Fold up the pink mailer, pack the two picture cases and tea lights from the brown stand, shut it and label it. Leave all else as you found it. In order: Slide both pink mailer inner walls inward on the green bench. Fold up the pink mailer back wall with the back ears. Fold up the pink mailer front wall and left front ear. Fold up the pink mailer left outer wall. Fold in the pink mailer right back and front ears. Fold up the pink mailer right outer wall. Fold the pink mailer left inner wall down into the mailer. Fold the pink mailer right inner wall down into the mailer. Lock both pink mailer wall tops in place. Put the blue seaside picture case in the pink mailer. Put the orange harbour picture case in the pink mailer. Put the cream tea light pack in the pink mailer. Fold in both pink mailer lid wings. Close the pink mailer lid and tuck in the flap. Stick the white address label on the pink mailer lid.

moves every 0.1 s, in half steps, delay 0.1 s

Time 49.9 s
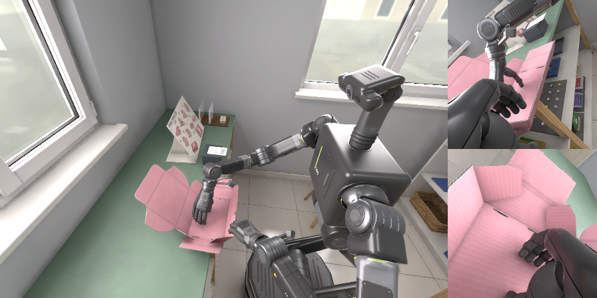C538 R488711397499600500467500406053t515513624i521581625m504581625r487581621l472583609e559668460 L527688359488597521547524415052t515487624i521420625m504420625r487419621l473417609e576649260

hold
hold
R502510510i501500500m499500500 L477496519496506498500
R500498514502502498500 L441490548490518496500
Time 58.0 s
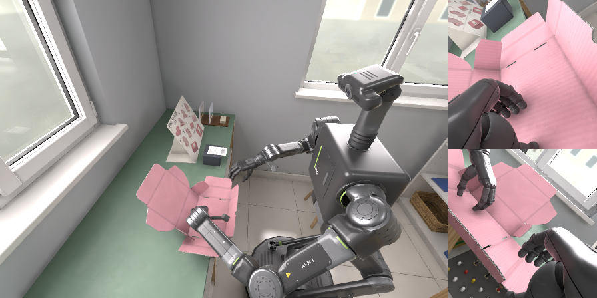C538 R526696444462592490411460476053t515513625i521581625m504581625r487581621l472583609e634671493 L485711387499600500507500400051t514486625i521420626m504420626r487419621l473417609e538661308

R514502496500498500500 Lm500499500
R552508486498492502500 Lt503498500i500499500
R573528478498488506500
R557560472498486512500
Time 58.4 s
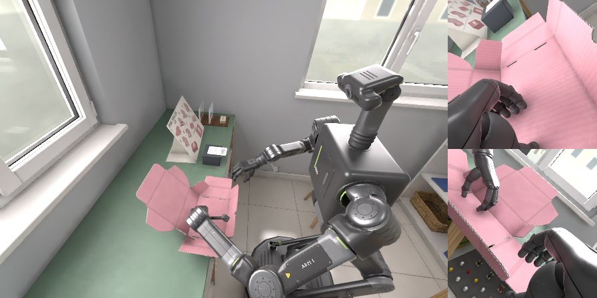C538 R531697443461591488412460474053t515513625i521581625m504581625r487581621l472583609e639668493 L485711387499600501507501400051t515487624i521420626m504420626r487419621l473417609e538661308

R519580475501486518500 Lm500499500
R480568497505490526500
R452538511511494524500 Li500500499
R436510510514494498500
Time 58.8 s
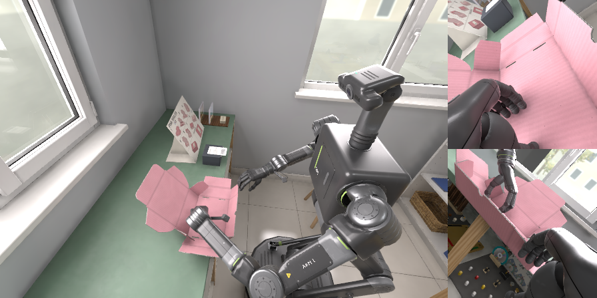C538 R537708439449585485422447466052t515513625i521581625m504579625r487581621l472583609e648668488 L485711387499600500507501400052t514487624i520420626m504419625r487419621l473417609e538661308

R428480498513492478500
R434464490513488466500m501505502 Lt504496500
R449470482513484464500m502508502 Lt503492500i500502501m501500500
R463482473513478462500m502509502 Lt502486499i500504500m500501500
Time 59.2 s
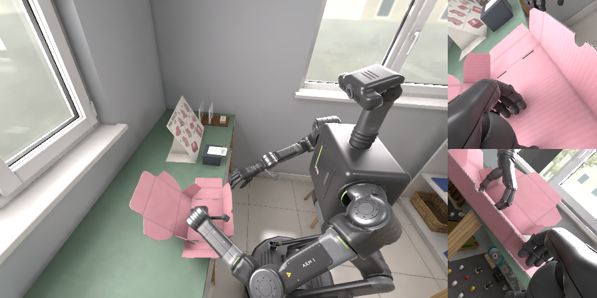C538 R524705441455589490421455458050t515513625i521581625m502574624r487581621l472583609e631668496 L485711387499600500507500400055t514491624i521421624m504421625r487419621l473417609e538661308

R467478475511476468500m502506501 Lt502482499i500506500m500502500
R473478477509476470500
R477480473509474472500m501504500 Lt502487499i500504500m500501500
R481488463507468478500 Lt501492499i500501500m500499500
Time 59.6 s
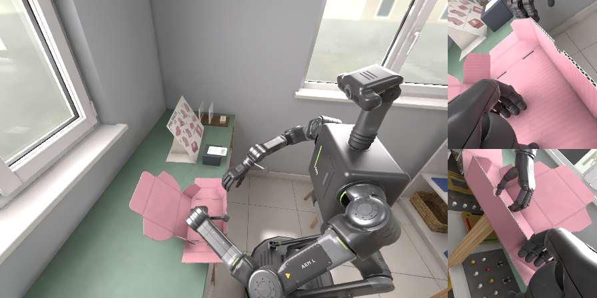C538 R519702436479598493421479443053t515513625i521581625m505581626r487581621l472583609e607662503 L485711387499600500507500400048t514486624i521423625m504423625r487419621l473417609e538661308

R485496452506464484500 Lt501496500i500499500
R490500444504462488500m501503500 Lt501498500m500498500
R493502456500472494500 Lt501499501i500496501
R496498492494496502500i499506500 Lt502498500i500496501
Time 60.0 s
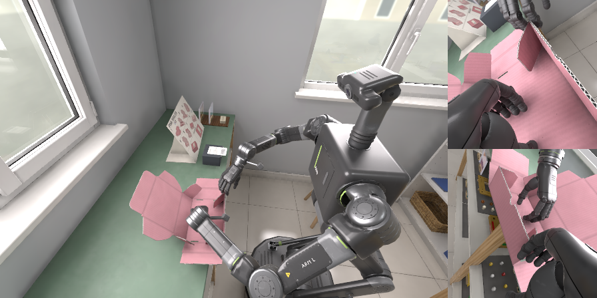C538 R516701429493600495435491425051t515513625i522576625m503581625r487581621l472583609e592662501 L485711387499600500507500400046t513485624i521426624m504422625r487419621l473417609e538661308

R503498522488518508500i499507500m502503500 Lt502497500i500495501m500498501
R505496538486528514500i499507500m502502500
R509500540489530518500i498505500 Lt502498500
R513506536493528522500i498503500m500498500 Lt502499500
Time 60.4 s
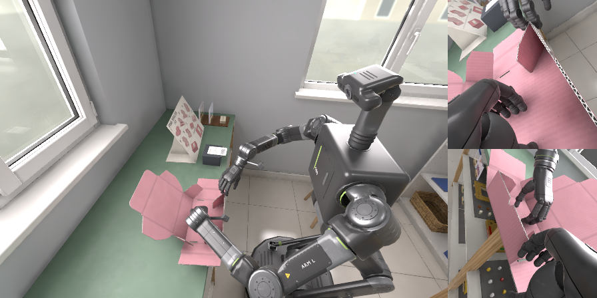C538 R516701431487599489430483430055t515513625i522581625m505584626r487581621l472583609e598661503 L485711387499600500507500400049t513486624i520424625m504420625r487419621l473417609e538661308

R517510528493526524500i499499500m499497500
R517508526493526524500i501497500
R515508522495522520500i501497500
R508504512
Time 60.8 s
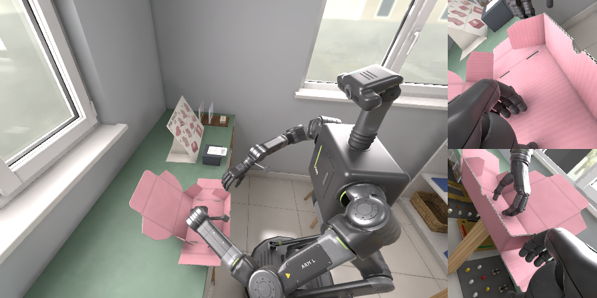C538 R519703438469594487422467447054t515513625i520582625m504581626r487581621l472583609e614662504 L485711387499600500507501400049t513487624i520424625m504421625r487419621l473417609e538661308

R500502504500504504500
hold
hold
R487490536502506494500 L506510498
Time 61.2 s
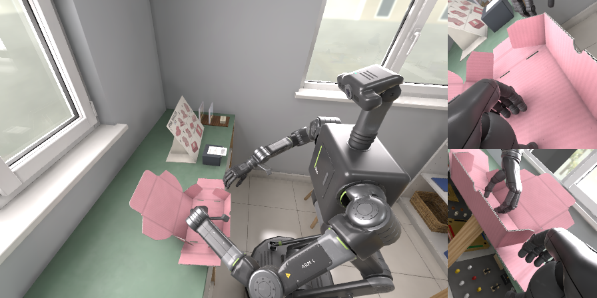C538 R519703439463592488421462451053t515513625i521581625m504581626r487581621l472583609e620664502 L485711387499600501507501400049t513487624i520424625m504421625r487419621l473417609e538661308

R468484567502512490500 L506504498
R442486558502520484500 L506502498i501496500
R423496522501526478500 Lt501500500
R412500503501530474500
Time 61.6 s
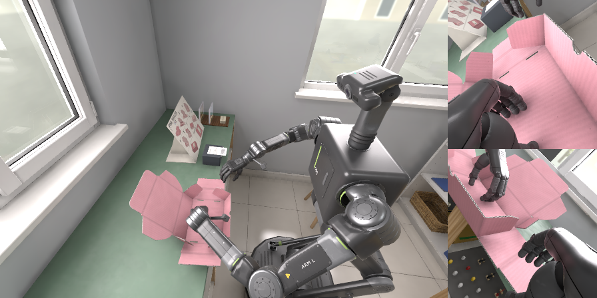C538 R513701449468594491415468458053t515513625i521581625m504581626r487581621l472583609e615661505 L485711387499600500507500400049t515486624i521422625m504421625r487419621l473417609e538661308

R408500499501530474500
R408500499503530476500
R410500499503530476500
R412502499503530476500
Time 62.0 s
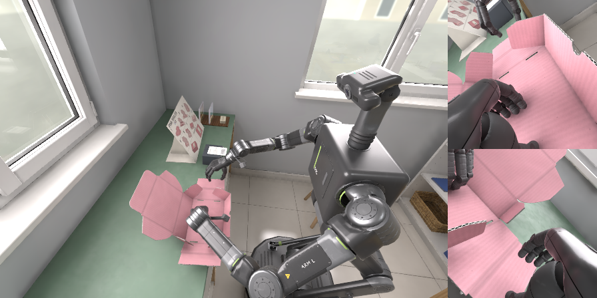C538 R495702450486599497404486478053t515513625i521581625m504581626r487581621l472583609e593670493 L485711387500600500507500400050t515486624i521420625m504420625r487419621l473417609e538662307

R414502499501530478500
R426512498501526480500
R442522500504520484500
R470534501502512492500
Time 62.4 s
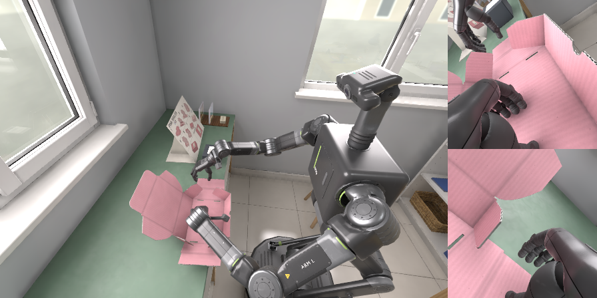C538 R477704450503600499400503498053t515513625i521581625m504581626r487581621l472583609e572669480 L485711387500600500507500400050t515486624i521420625m504420625r487419621l473417609e538661307

R494540500
R514532502
R524514499
R532504501502506500500
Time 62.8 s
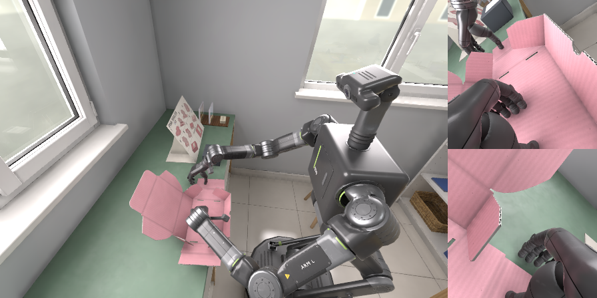C538 R474711450507600499400507504053t515513625i521581625m504581625r487581621l472583609e569670476 L485711387500600500507500400050t515486624i521420625m504420625r487419621l473417609e538661307

R536504503502510500500i500499500
R534504503500512498500
R534504503500512498500m500499500
R532504503500512498500
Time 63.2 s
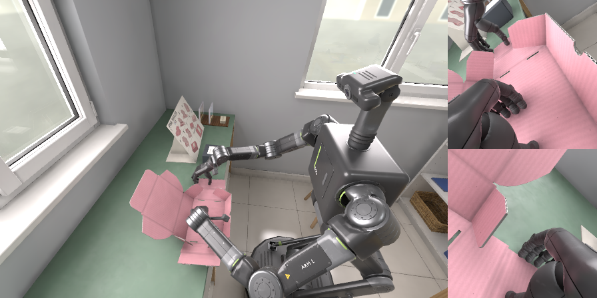C538 R480711450506600499401506509054t515513625i521581625m504582625r487581621l472583609e574672478 L485711387500600500507501400050t515486624i521420625m504420625r487419621l473417609e538662307

R532504501500512498500i500498500m499498500
R532504501500512498500
R530498501500512498500
R514474504m500498500 L502510498
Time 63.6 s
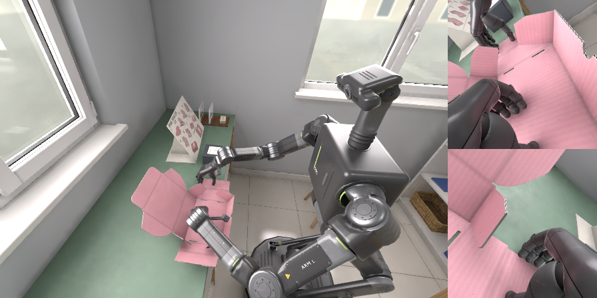C538 R486711450506600499402506518053t515513625i521581625m504581625r487581621l472583609e578674478 L485711387500600500507500400051t515486624i521420625m504420625r487419621l473417609e538661307

R496452502 L502516498
R492458500 L502518496
Ri500501500m500501500 L502518496
R498496500
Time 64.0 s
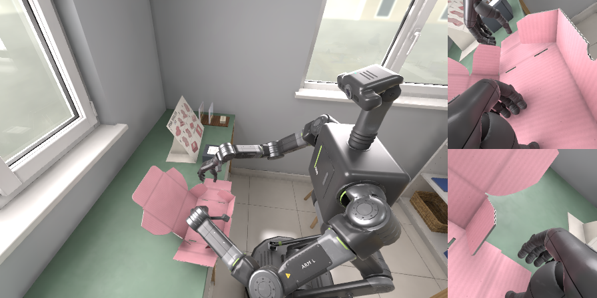C538 R487704451506600499402506521052t515513625i521579625m504579625r487581621l472583609e577673479 L485711387499600500507501400051t515487624i521421625m504421625r487419621l473417609e538662308

hold
hold
hold
R520498495498484506500t500505500i500495500m500495500r500495500l500496500 L502506496
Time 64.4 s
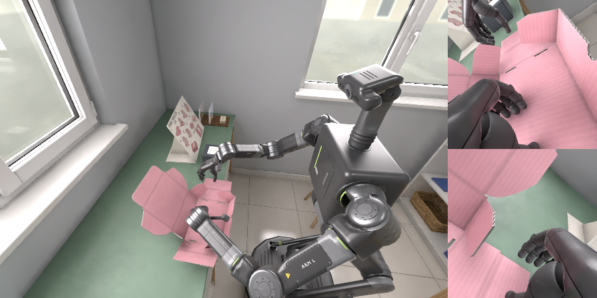C538 R487704451506600499402507521053t515513625i521580625m504580625r487581621l472583609e577673479 L485711387499600500507500400051t515487624i521421625m504421625r487419621l473417609e538662308

R540498493496466510500 L502496494
R550498495494458512500t500505500i500495500m500495500r500495500l500496500 L498492488500502500500
R550496493492458514500t500504500i500496500m500496500r500496500l500496500e564484554 L494492484
R550496491492458514500i500498500m500499500l500496500e562480554 L491494480500502500500t500501501
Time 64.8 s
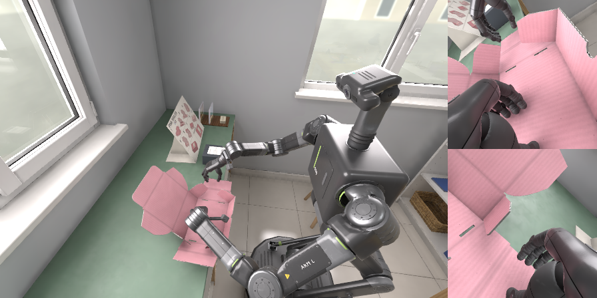C538 R494704450500600496400500498042t515518625i521575625m504575625r487576622l472579609e585673486 L485711386500600500506500400051t515486624i521420625m504420625r487419621l473417609e538661307

R550496491492456514500t501514498i500492499m500496499 L491500480500504500500
R550496493492456514500t500502500i500499500m500499500 L494512488
R548496493492458514500 L498518496
R548498493494458512500 L502520498
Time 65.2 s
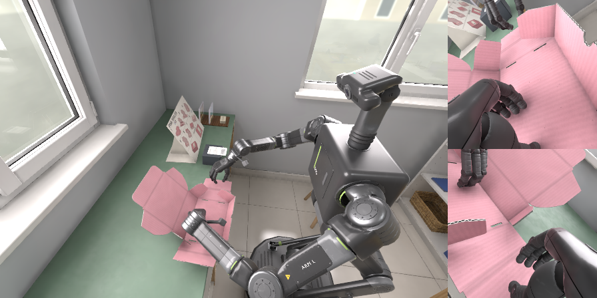C538 R504703448491599490406488467031t516525624i521570625m504572625r487573621l472575609e598668497 L483711383500600500504500400053t516488625i521420625m504420625r487419621l473417609e538661307

R548498493494458512500 Lt498498499
R546498493492458512500 Lm500499500
R546500491492458512500t500499500
R544498491494458512500 Lt498496500m500498501
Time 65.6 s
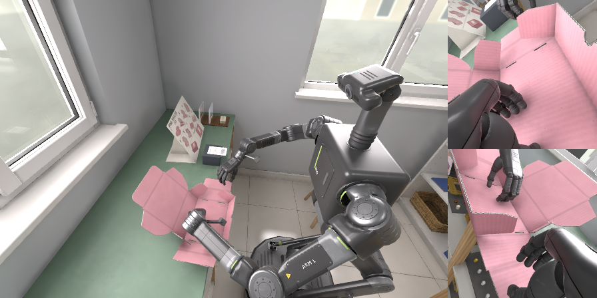C538 R514703446486597482423478441036t515522625i521572625m504573625r487573621l472575609e606660505 L483711383499600500504500400053t516489624i521420625m504421625r487419621l473417609e538661307

R546500493492458512500 Li499499501
R546506493488460514500 Lt497496501
R546516495485464518500 L502518496
R544532497477474521500 Lt497495500
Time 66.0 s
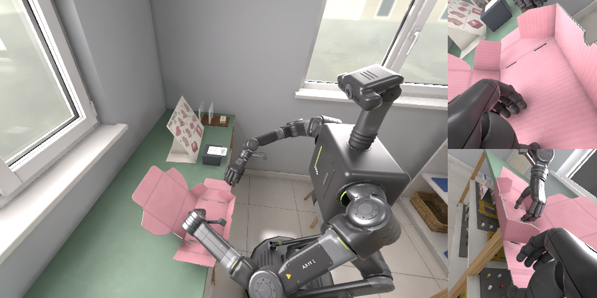C538 R524703444482594471446466423037t515521625i521572625m504573625r487573621l472575609e611654509 L483711383500600501504501400053t516488624i521420625m504420625r487419621l473417609e538661307

R542550499469486523500 Lm500498500
R536568499465496523500
R530584499463504521500
R518596497469512519500
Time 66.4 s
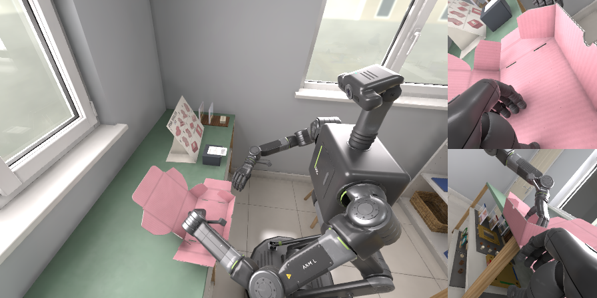C538 R532715444470581449460441430037t515521625i521572625m504573625r487573621l472575609e624665501 L483711383500600500504500400053t515488624i521420626m504419625r487419621l473417609e538661307

R504606494476516515500 Lt497495500
R478592491486520510500
R452568489492522508500 Lm500500501
R430538492496524504500
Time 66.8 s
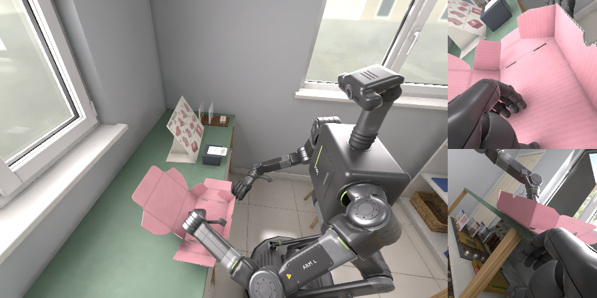C538 R532732443457569441460427444037t515521625i521572625m504573625r487573621l472575609e626681481 L483711383500600500504500400053t515487625i521419626m504418625r487419621l473417609e538661307

R422514494500522500500e455518471
R446500498 Li501500500m500501500
R480498499 Lt497494499
R496500500500502500500
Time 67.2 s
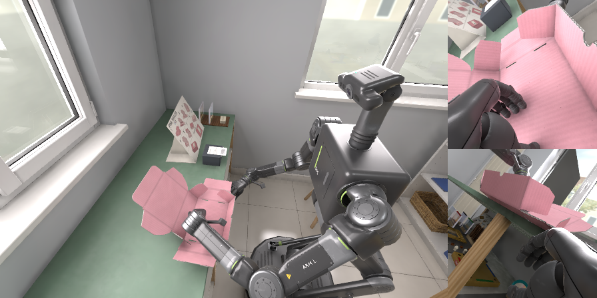C538 R519737441448567446454425452037t515521625i521572625m504573625r487573621l472575609e618686474 L483711383500600500504500400053t515487625i521420626m504419625r487419621l473417609e538660307

Lm499501500
hold
R498494498
R498462496
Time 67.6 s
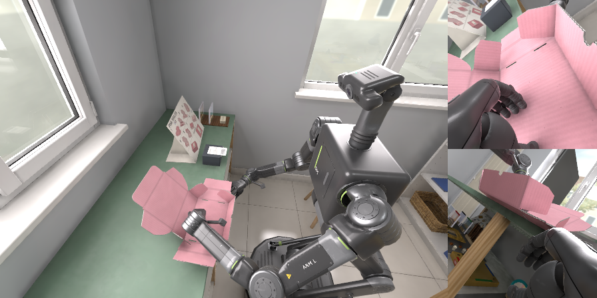C538 R518737441448566447454425452037t515521625i521572625m504573625r487573621l472575609e618686473 L483711383499600501504501400051t514486624i521420625m504419625r487419621l473417609e538660307

R498426494 Lt498496500
R494410494
R486412492502498498500e511472550
R468428493502492498500e477474551 Lt498497501
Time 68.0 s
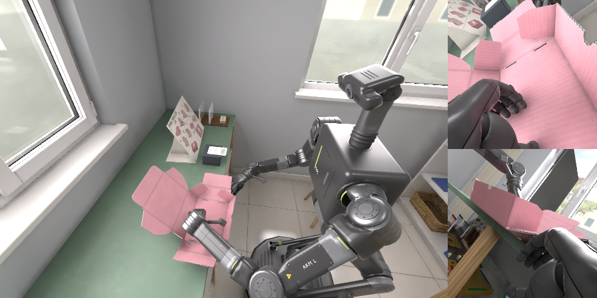C538 R518722440448567447453426452036t515521625i521572625m504572625r487573621l472575609e623683478 L483711383499600501504501400051t514486624i521420625m503419625r487419621l473417609e538660307

R452442491504488496500e447478542 Lm500501501
R442450486508482494500m501502500e425474540
R443454480512476490500e413466541 Lt499498500i499500500
R447458474518472487500 Lm501500500
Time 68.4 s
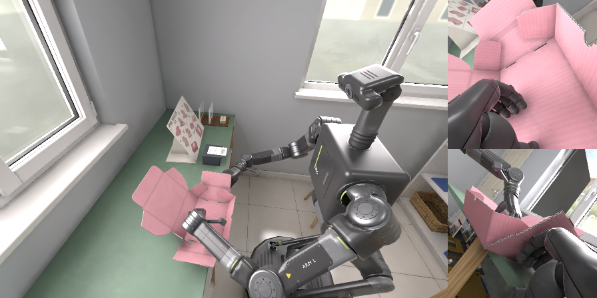C538 R508710438456571445456430444036t515521625i521572625m504572625r487573621l472575609e614678488 L483711383499600500504500400051t514486625i521420626m503420626r487419621l473417609e538660307

R451460467524470485500
R457468459530470483500
R465476453532474483500 Lt499498499
R478486447535484481500m499503501
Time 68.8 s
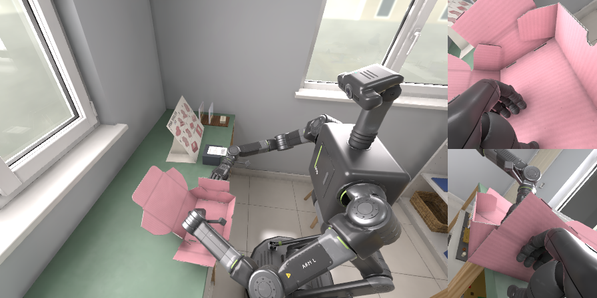C538 R500704431476584452464446424036t515521625i521572625m505571625r487573621l472575609e593669494 L483711383499600500504500400051t515486625i521420625m504420625r487419621l473417609e538660307

R490494442539494481500 Li500499500
R494502442542498483500i500502500 Lm500499501
R497508452536498485500i500504500m499505501
R509504482510502496500i501506501
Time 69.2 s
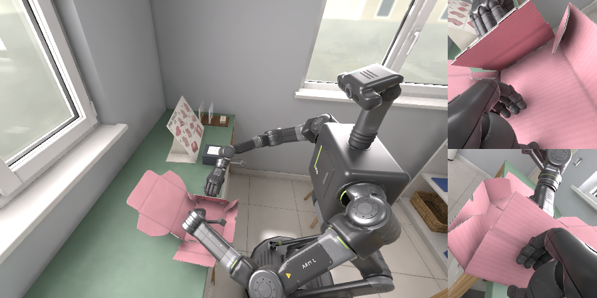C538 R498703422489597477462474411032t515521625i520567624m504569624r487573621l472575609e578661494 L483711383499600501504501400051t515487624i521420625m504421625r487419621l473417609e538660307

R524500513480506509500i501508502m500508502 Lm500498500
R539500537464512515500i501508502m500508502 Li500497500m500497500
R549500547464518517500i501507501m501502501 Lt500497501m500497501
R569498540478526511500m500498500 Lm500497501
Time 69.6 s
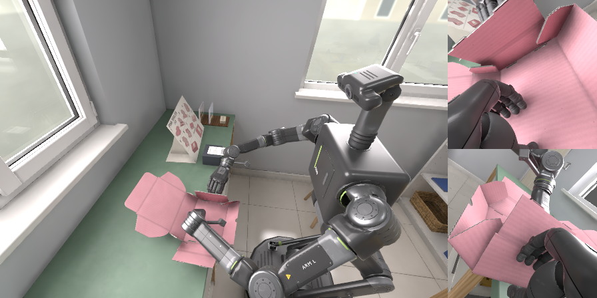C538 R503702426482592465459461418039t515521625i521573626m503576626r487573621l472575609e584662497 L483711383499600501504501400051t514487624i521420625m504421625r487419621l473417609e538660307

R585492528494534502500m500496499e602458561 Lt501497501
R584488512504532496500i500501500m500497499
R576486502506526494500i500499500 Li500498501
R568486496506524492500i499498500e564488512 Lt501498500m500496501
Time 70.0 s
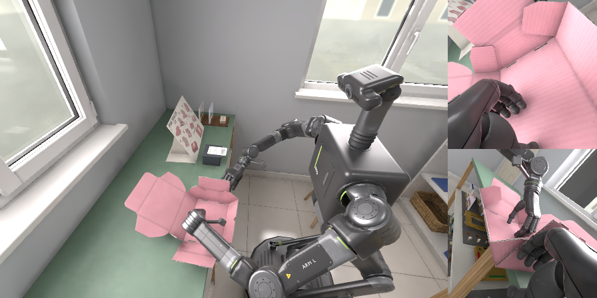C538 R517701431473590466444457429039t515521625i522577626m504573626r487573621l472575609e604655508 L483711383499600500504500400051t514486624i521420625m504421625r487419621l473417609e538660307

R566480486510526488500i499497500e577532482 Lt502498500
R563472478514532486500i500497500e573558460
R533460461517532481500
R494450440517530479500
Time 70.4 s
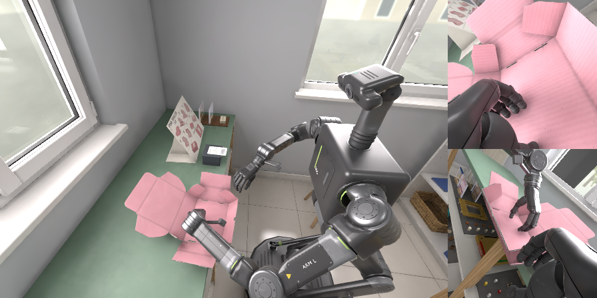C538 R533696428475595479426468440037t515521625i521573626m504573625r487573621l472575609e619658506 L483711383499600500504500400052t514486624i521420626m504419625r487419621l473417609e538660307

R466452427515530482500 Li501498500
R456464425510536486500
R454478433504542492500 Lt503499500m499499500
R456488443502544496500
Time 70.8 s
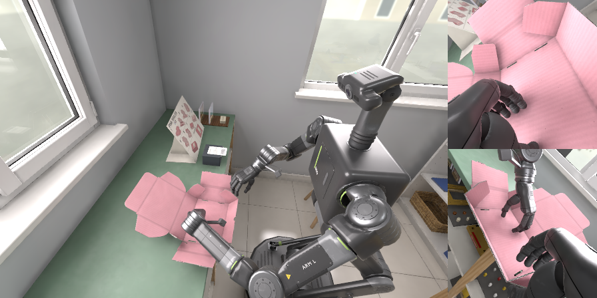C538 R527687414483598492411481459037t515521625i521573626m504573625r487573621l472575609e603679485 L483711383499600500504500400052t514486624i521420626m505419625r487419621l473417609e538660307

R467500451502542502500
R477510457502540508500
R495524464504540516500 Lm500500501
R511536472507538522500
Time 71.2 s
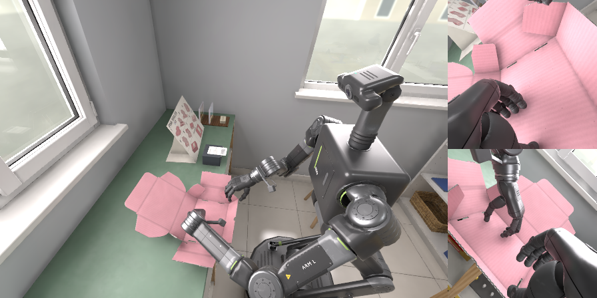C538 R521688404479598498403479488037t515521625i521573626m504573625r487573621l472575609e594688463 L483711383499600500504501400052t515486624i521420625m504418625r487419621l473417609e538660307

R516532484505526518500
R508516494502512510500
Li500499500m500501501
Lm500501500
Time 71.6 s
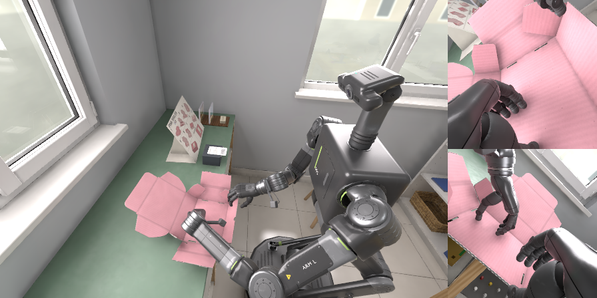C538 R523693401469595505405469503037t515521625i521573626m504573625r487573621l472575609e602691455 L483711383499600501504501400052t515487624i521419626m504418625r487419621l473417609e538660307

Lt503499501
Li499499500m500501500
hold
R498498502
hold
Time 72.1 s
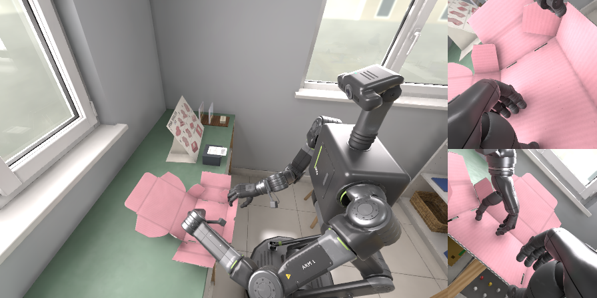C538 R523693401469595505405469503037t515521625i521573626m504573625r487573621l472575609e602691455 L483711383499600500504500400052t515487625i521419625m504419625r487419621l473417609e538660307

hold
R500504500t500501500i500498500m500499500 Lm501502500
R508518498t500505500i500493500m500495500r500495500l500495500
R514534494m500495500e520500509
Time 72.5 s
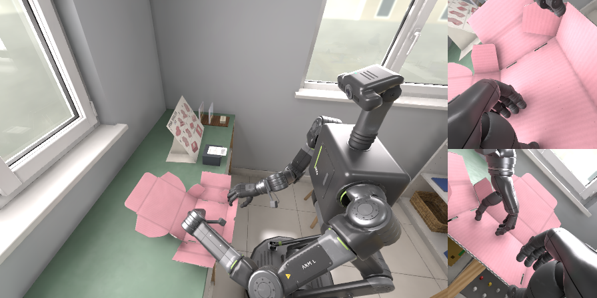C538 R523693401469595505405469503037t515521625i521573626m504573625r487573621l472575609e602691455 L483711383499600500504500400052t515487625i521419625m504419625r487419621l473417609e538660307

R506540494500502500500t500505500i500493500m500495500r500495500l500495500e516500510
R494538498t500505500i500493500m500495500r500495500l500495500 Lt503499500
R482536501t500505500i500493500m500495500r500495500l500495500
R476528505t500505500i500493500m500494500r500495500l501494500
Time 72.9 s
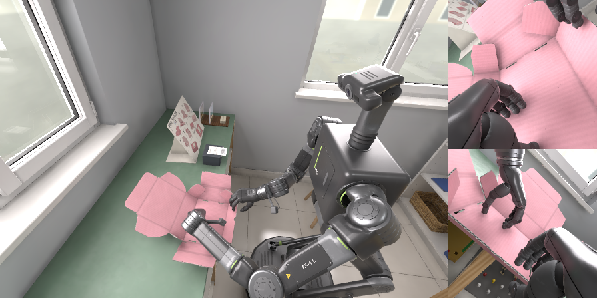C538 R524701400469595506405469503023t515527625i521563626m504566626r487567622l472569609e605691456 L483711383499600500504500400052t515487625i521419625m504420625r487419621l473417609e538660307

R482514505t500504500i500498499m500494500r500495500l501494500 Li501500500m499500500
R490504502t500505500m500494500r500495500l500494500
R492498500t500505500m500494500r500495500l500494500 Lt504498500
R492494500t500505500m500494500r500495500l500494500
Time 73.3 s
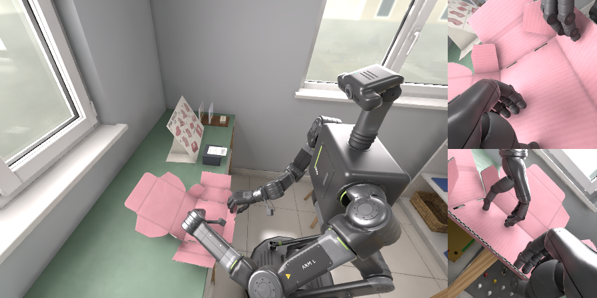C538 R520704401469595506405469503011t515533625i521559625m504559626r487560622l473561609e605691457 L483711383499600500504500400052t515487624i521419625m504420625r487419621l473417609e538660307

R494494502t500505500m500494500r500495500l500494500
R494496502t500505500m500495500r500495500l500495500 Li500501500
R494496502t500502499m500499499r500495500 Lm500499501
R494496502t501513495i499494498m501496497
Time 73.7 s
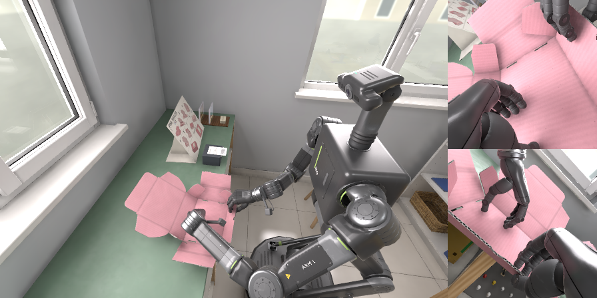C538 R519704401469595505405469503004t516537625i521559625m504553626r487555622l472555610e604691457 L482711383499600500504500400052t515487624i521419625m504420625r487419621l473417609e538660307

R494498502t502525488i499488495m501493495
Rt503531484i499484493m501489494
Rt503528485i499487494r501494497
Rt503527486i499487495 Lm500498500
